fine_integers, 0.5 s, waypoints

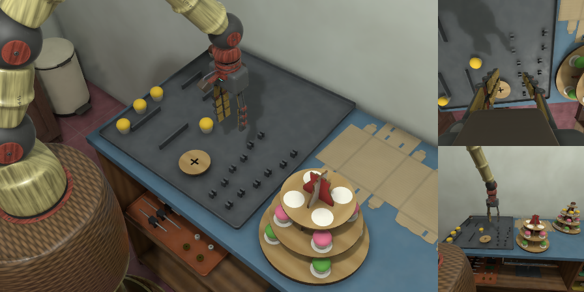R 534 -171 953, 0 -1 -100, -4 -100 1, 58. Base. Camera -144 -846 1899, 45 50 -74, 68 -73 -7
53353,-17064,95315,31303,-590,16,5798,0,0,0

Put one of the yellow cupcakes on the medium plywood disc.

55307,-3830,87621,31349,-943,66,5798,6,-3,1
